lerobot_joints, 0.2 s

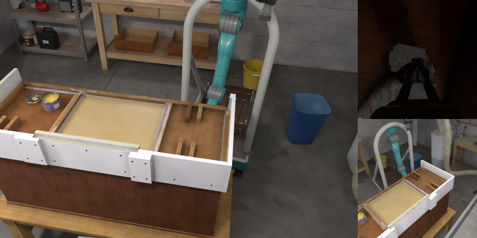R joints 6 12 67 0 -54 151, 903 -64 501, 41 -4 -91, 35 -92 20, 1. Camera 2028 218 2016, -72 -22 -66, -31 95 2
{"j1.pos": 6.1, "j2.pos": 11.7, "j3.pos": 67.0, "j4.pos": 0.1, "j5.pos": -54.5, "j6.pos": 151.0, "grip.pos": 1}

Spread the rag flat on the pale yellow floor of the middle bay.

{"j1.pos": 8.2, "j2.pos": 11.9, "j3.pos": 66.3, "j4.pos": 0.6, "j5.pos": -54.0, "j6.pos": 148.7, "grip.pos": 0}
